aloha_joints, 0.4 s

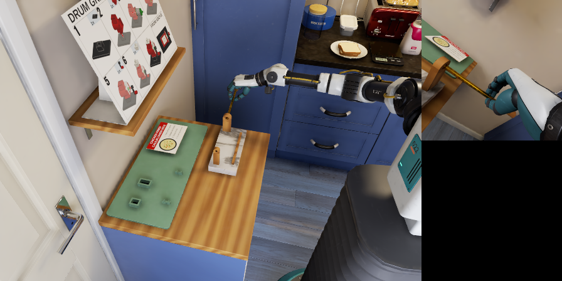R joints 5 60 70 81 -27 -26, 489 -643 108, 39 -6 -92, 92 -8 39, 5, tips 15 36 124, 23 56 124, 7 55 125, -10 43 56, -22 42 51. Torso joints 446. Base. Camera 469 524 979, 7 -71 -70, -99 -10 0
[0.089, 1.040, 1.227, 1.406, -0.469, -0.452, 0.05, 0.015, 0.036, 0.124, 0.023, 0.056, 0.124, 0.007, 0.055, 0.125, -0.010, 0.043, 0.056, -0.022, 0.042, 0.051, 0.446, 0.000, 0.000, 0.000]

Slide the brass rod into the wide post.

[-0.017, 0.999, 1.418, 1.056, -0.419, -0.079, 0.00, 0.014, 0.048, 0.120, 0.022, 0.052, 0.122, 0.006, 0.049, 0.122, -0.010, 0.043, 0.056, -0.021, 0.042, 0.051, 0.446, 0.000, 0.000, 0.000]
